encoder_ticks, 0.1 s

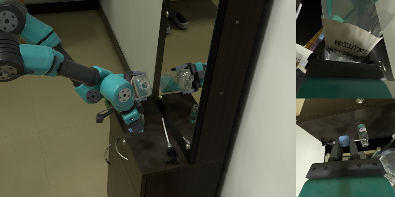R joints -9 84 48 -35 31 21, 893 -71 92, 40 8 -91, -20 98 0, 22. L joints -6 90 51 6 -52 -72, 939 95 131, 100 -2 2, 0 66 75, 84. Camera 643 -1311 1254, 17 75 -63, 98 -16 8
1948,3007,2589,1652,2401,2284,22,1979,3069,2630,2113,1462,1226,84

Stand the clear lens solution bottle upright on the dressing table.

1948,3007,2589,1653,2401,2283,16,1975,3071,2600,2174,1464,1279,78
